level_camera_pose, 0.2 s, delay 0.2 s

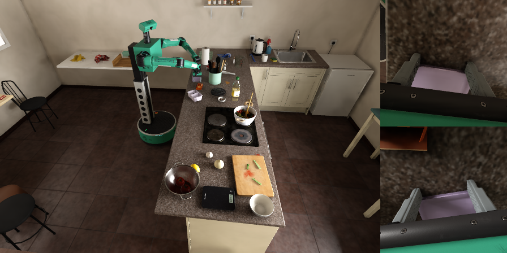R 56 1292 2397, 0 100 6, -100 0 1, 74. L 53 1292 2584, 0 100 -5, 100 0 -1, 74. Base. Camera 1305, -2 65 76, 100 3 0
R514823849500600506400500501074 L513823896500600495600500499074 B500500500

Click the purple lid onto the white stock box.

R514823851501600507400500502074 L513823895499600493600501499074
